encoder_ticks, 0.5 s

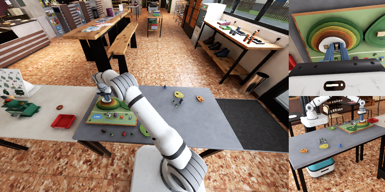R joints -49 57 62 0 61 47, 522 527 103, 0 0 -100, 3 -100 0, 17. Torso joints 556. Base. Camera 2 157 745, 67 6 -74, 9 -100 0
1493,2699,2748,2047,2742,2583,17,556,0,0,2048

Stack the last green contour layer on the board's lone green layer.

1515,2538,3015,2047,2637,2547,33,556,0,0,2048
